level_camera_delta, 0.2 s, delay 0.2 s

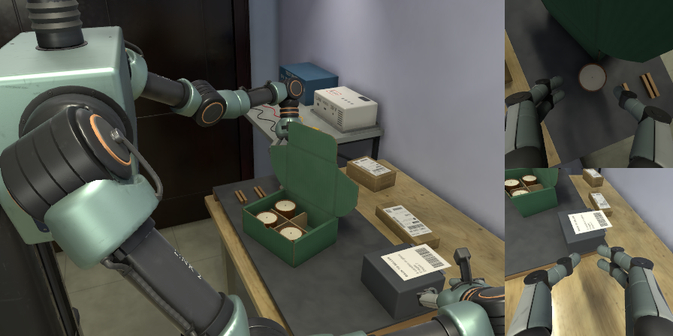R 331 559 557, 10 59 80, 99 -17 0, 24, tips 0 -21 145, 12 20 146, -12 20 147. L 101 605 1151, 0 90 -44, -99 6 12, 72, tips 0 45 145, 12 -44 146, -12 -44 147. Base. Camera 772, -1 47 88, 100 3 0

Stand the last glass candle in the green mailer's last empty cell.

R500500500500500500501t500500500i500500500m500500500 L495520481502488505501t500500500i500500500m500500500 B500500500
